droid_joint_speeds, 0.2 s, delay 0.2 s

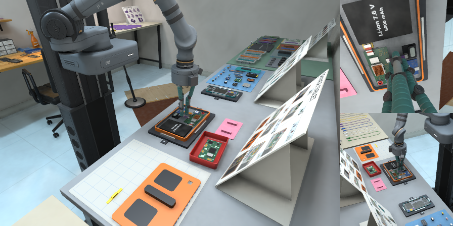R joints 67 -105 55 95 -9 35 88, 437 97 48, -1 -1 -100, -86 -51 1, 12. Torso joints 867. Base. Camera 800 -539 488, -48 71 -52, 83 55 -2

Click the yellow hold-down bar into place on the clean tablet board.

[0.36, 0.27, -0.25, 0.37, 0.00, -0.16, -0.89, 0.91, 0.000, 0.000, 0.000, 0.00]
